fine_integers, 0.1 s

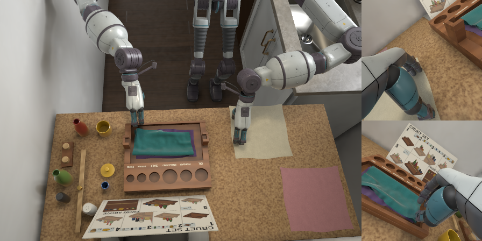R 713 -427 113, 29 3 -96, 95 3 30, 18, tips 21 38 153, 30 77 155, 6 77 154. L 729 1 19, 1 1 -100, -100 0 -1, 100, tips 22 2 153, 30 -118 154, 6 -118 154. Base. Camera 1215 -303 1214, -40 4 -91, 3 100 3
71311,-42705,11347,20312,21058,3343,1841,2127,3826,15331,2979,7706,15450,586,7708,15447,72930,96,1938,-22090,22114,-78,9963,2220,180,15297,3009,-11830,15438,600,-11816,15439,0,0,0

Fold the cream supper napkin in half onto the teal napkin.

71352,-42745,11292,20318,21062,3342,1827,2111,3777,15261,2978,7786,15430,589,7703,15451,72747,-713,1538,-22106,22152,-93,10036,2355,275,15347,3015,-11849,15435,603,-11830,15478,11,-1,0
